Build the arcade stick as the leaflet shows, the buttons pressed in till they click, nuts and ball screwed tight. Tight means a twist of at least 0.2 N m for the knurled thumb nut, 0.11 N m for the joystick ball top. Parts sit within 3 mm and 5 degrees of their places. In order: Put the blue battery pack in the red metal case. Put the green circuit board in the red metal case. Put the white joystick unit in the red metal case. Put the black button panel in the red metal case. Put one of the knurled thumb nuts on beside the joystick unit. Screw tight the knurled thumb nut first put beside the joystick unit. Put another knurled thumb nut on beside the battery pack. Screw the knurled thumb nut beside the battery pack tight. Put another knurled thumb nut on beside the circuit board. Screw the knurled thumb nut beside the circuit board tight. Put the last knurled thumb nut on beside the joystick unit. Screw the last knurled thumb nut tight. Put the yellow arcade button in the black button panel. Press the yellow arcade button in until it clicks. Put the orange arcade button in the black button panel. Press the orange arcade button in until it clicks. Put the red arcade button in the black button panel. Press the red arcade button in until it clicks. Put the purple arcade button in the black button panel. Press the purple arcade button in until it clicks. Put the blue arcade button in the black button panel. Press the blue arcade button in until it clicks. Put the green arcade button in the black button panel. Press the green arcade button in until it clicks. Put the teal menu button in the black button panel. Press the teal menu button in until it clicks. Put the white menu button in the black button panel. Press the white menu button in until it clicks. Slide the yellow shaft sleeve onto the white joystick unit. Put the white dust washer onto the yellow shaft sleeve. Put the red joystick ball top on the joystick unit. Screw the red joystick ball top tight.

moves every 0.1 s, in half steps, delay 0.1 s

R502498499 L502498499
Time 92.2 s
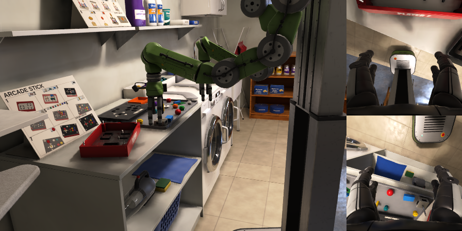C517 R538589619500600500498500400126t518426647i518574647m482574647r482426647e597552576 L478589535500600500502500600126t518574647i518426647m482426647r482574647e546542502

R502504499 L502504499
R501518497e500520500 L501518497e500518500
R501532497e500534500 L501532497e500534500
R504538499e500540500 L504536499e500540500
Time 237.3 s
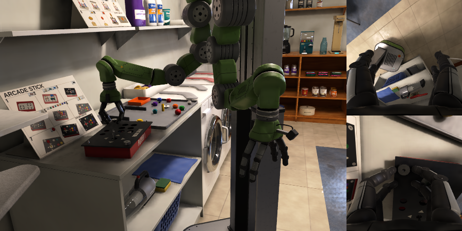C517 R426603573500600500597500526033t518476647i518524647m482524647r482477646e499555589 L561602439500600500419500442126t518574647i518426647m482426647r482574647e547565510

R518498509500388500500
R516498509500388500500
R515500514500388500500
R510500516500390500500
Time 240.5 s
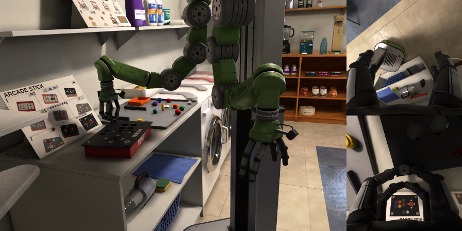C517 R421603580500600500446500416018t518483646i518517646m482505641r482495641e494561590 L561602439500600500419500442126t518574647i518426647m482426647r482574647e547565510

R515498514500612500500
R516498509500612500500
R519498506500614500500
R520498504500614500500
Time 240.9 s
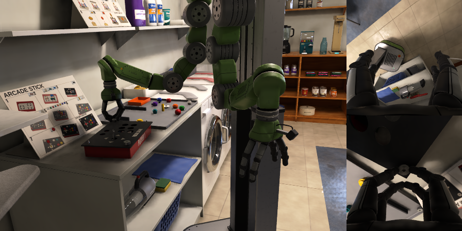C517 R424603582499600500401499486018t518483646i518517646m482505641r482495641e497564591 L561602439500600500419500442126t518574647i518426647m482426647r482574647e547565510

R519500500499612498500
R518498496499608498500
R513498495500590500500
R509498495500566500500
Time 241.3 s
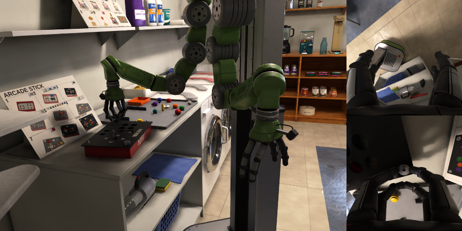C517 R427603581500600500419500559018t518483646i518517646m482505641r482495641e499567591 L561602439500600500419500442126t518574647i518426647m482426647r482574647e547565510

R505498496500538500500
hold
R503498501
hold
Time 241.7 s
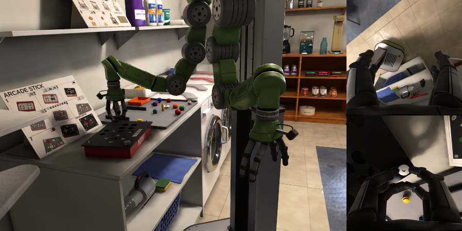C517 R428603580500600500430500571018t518483646i518517646m482505641r482495641e499567591 L561602439500600500419500442126t518574647i518426647m482426647r482574647e547565510

Rt501515494i499479491m500489495r500511495
R501498502500496500500t500505499i500493498m500496499r500504499
R501498502500492500500t500499500i500501500m500501500r500499500
R499500503500482500500i500501500
R498500505500464500500t500499499i500502499m500501499r500499499
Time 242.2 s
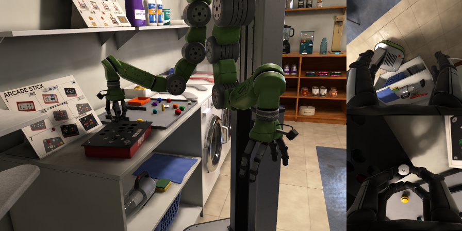C517 R427603581500600500425500566022t518481647i518519646m482507642r482493642e499567591 L562602439500600500419500442126t518574647i518426647m482426647r482574647e547565510

R494498506500432500500t500498500i500502500m500502500r500498500
R487498506500404500500t500496500i500504500m500507501r500493501
R485500505500390500500t500495500i500505500m500511503r500489503
R486500503500388500500t500497500i500503500m500512503r500488503
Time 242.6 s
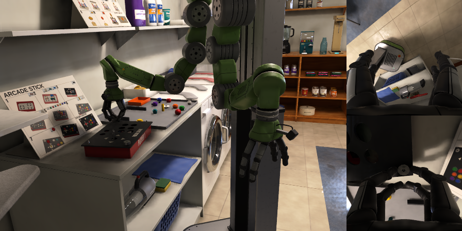C517 R424603582500600500400500497032t518476646i518523646m482515644r482485644e497565591 L561602439500600500419500442126t518574647i518426647m482426647r482574647e547565510

R487498498500388500500t501500500m500509503r500491503
R487498494500388500500t500501500m500506502r500494502
R488498489500388500500
R489498487500388500500m500502501
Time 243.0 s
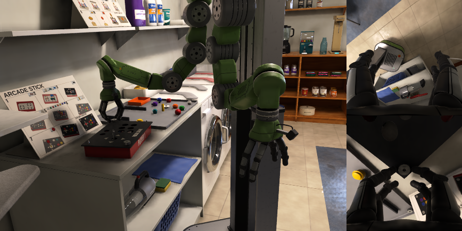C517 R421603581500600501428501431032t518476646i518524646m482522646r482477646e494562590 L561602439500600500419500442126t518574647i518426647m482426647r482574647e547565510

R491498486498388501500r500499500
R495498485498388501500
R500498483500388500500
R505498483500388500500
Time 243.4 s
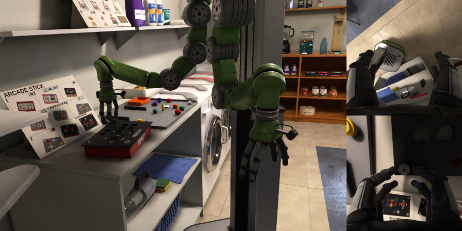C517 R420603577500600500505500400032t518476646i518524646m482524647r482477646e493560589 L561602439500600500419500442126t518574647i518426647m482426647r482574647e547565510

R507500485500388500500
R510498486500388500500
R514500487500388500500
R516498490498388501500
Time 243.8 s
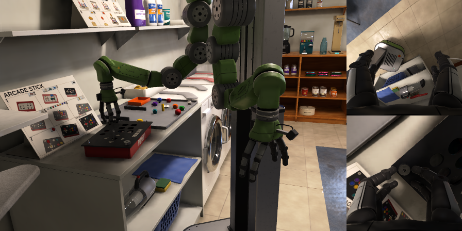C517 R422603574500600501578500438032t518476646i518524646m482524647r482477646e495558588 L561602439500600500419500442126t518574647i518426647m482426647r482574647e547565510

R517498494498388501500
R518498498500388500500
R520500502500390500500
R518500504500390500500
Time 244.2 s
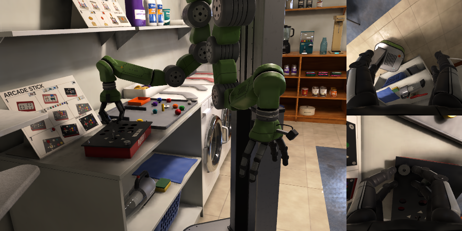C517 R425603573500600500599500517032t518476646i518524646m482524647r482477646e499556589 L562602439500600500419500442126t518574647i518426647m482426647r482574647e547565510

R517500507500388500500
R517498511500388500500
R515498514500388500500
R512500515500392500500
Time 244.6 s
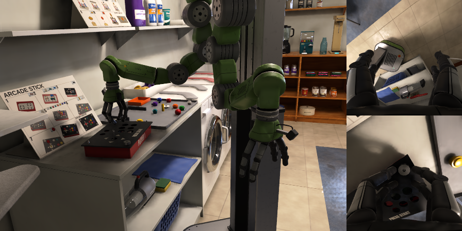C517 R429603575500600500544500590032t518476646i518524646m482524647r482477646e503553590 L561602439500600500419500442126t518574647i518426647m482426647r482574647e547565510

R507500514500410500500
R504498511500434500500
R502498506500464500500
hold
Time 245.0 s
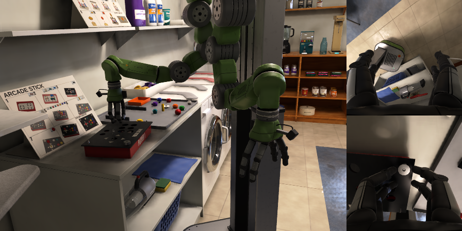C517 R429603577500600500505500600032t518476646i518524646m482524647r482477646e504552590 L562602439500600500419500442126t518574647i518426647m482426647r482574647e547565510

hold
R503500501500502500500t500502500i500498500m500497500r500502500
R503500501500506500500t500508500i500493500m500492500r500508500
R502500499500518500500t500511500i500489500m500489500r500511500
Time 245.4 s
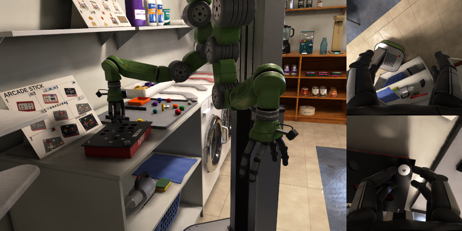C517 R429603577500600500506500600027t518479646i518522646m482521647r482479646e504552590 L561602439500600500419500442126t518574647i518426647m482426647r482574647e547565510

R501500496500532500500t500502500i500497500m500496499r500503500
R499500492500564500500t500507496i500489496m500489495r500509496
R495500487500596500500t500515493i500479490m500481490r500518491
R491500486500612500500t501519491i500474487m500478488r500523488
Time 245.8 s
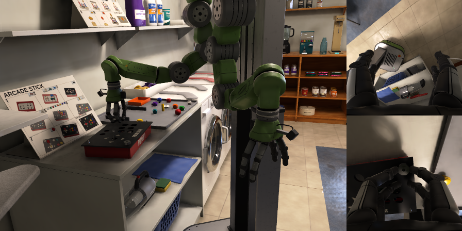C517 R429603575500600500550500587019t518482646i518517646m482507642r482492643e503554590 L562602439500600500419500442126t518574647i518426647m482426647r482574647e547565510

R488498489500614500500i500475488m500485492r500515492
R487498492501614502500t500520492i500474488m500485493r500515493
R485498494501612502500
R483498500500614500500
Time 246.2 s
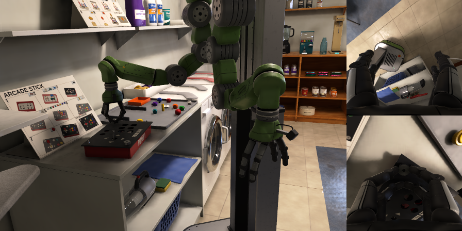C517 R425603573500600501598500519018t518483646i518517646m482504641r482494642e499556588 L561602439500600500419500442126t518574647i518426647m482426647r482574647e547565510

R484498503498614501500
R486498507501612502500
R487498511500612500500
R488498513500614500500
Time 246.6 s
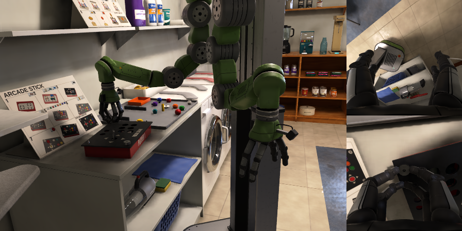C517 R422603574500600500579500439018t518483646i518517646m482504642r482494642e495558588 L561602439500600500419500442126t518574647i518426647m482426647r482574647e547565510

R491498516500614500500
R496498518500614500500
R498498520500614500500
R502498518500614500500i500472487
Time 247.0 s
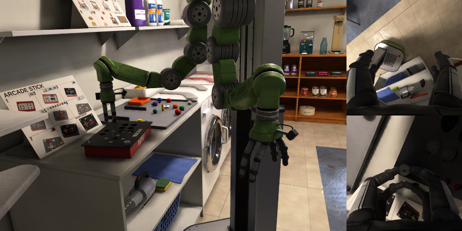C517 R420603577500600500505500400018t518484646i518518646m482504642r482494642e493560589 L561602439500600500419500442126t518574647i518426647m482426647r482574647e547565510

R507498519500612500500
R510498516500612500500
R512498515502614499500
R515498512500614500500
